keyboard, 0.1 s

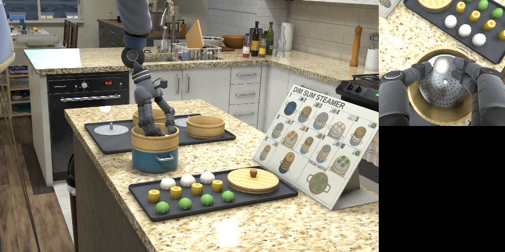R -70 457 1431, 40 88 -23, -57 4 -82, 44, tips 0 -34 177, 15 32 178, -15 32 178. Base. Camera 583, 1 29 96, 100 -3 0

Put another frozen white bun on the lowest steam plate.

> a1 r16 s5 i1 e2 thumb 0 -1 0 index 0 1 0 middle 0 2 0
